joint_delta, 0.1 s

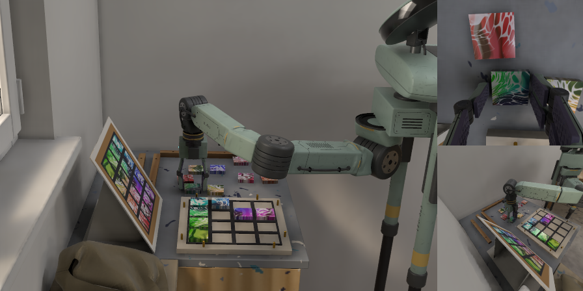R joints -35 100 86 95 80 93 26, 744 -121 27, 0 0 -100, -100 -7 0, 57. Torso joints 543. Base. Camera 707 1609 847, -2 -93 -37, -100 1 3

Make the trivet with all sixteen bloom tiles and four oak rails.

R500500500500500500500460 B500500500
